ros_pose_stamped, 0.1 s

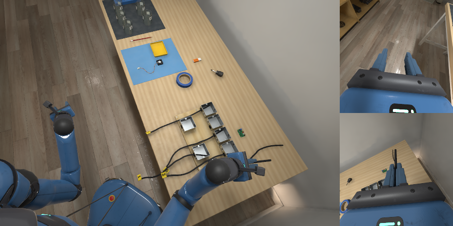R 562 -396 348, 59 -58 -56, -76 -63 -15, 7. L 378 506 162, 35 74 -57, 91 -42 0, 48. Base. Camera 278 -146 1048, 38 17 -91, 51 -86 6
right_pose: {position: {x: 0.5625, y: -0.3955, z: 0.3478}, orientation: {x: 0.784, y: -0.407, z: 0.449, w: 0.138}}
right_gripper: {position: 0.0071}
left_pose: {position: {x: 0.3776, y: 0.5056, z: 0.1616}, orientation: {x: -0.747, y: -0.477, z: -0.391, w: 0.249}}
left_gripper: {position: 0.0483}
base: {forward: 0.0000, left: 0.0000, turn_left: 0.000}

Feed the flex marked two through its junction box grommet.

right_pose: {position: {x: 0.5647, y: -0.3379, z: 0.3484}, orientation: {x: 0.792, y: -0.388, z: 0.453, w: 0.132}}
right_gripper: {position: 0.0000}
left_pose: {position: {x: 0.3775, y: 0.5056, z: 0.1616}, orientation: {x: -0.747, y: -0.477, z: -0.391, w: 0.249}}
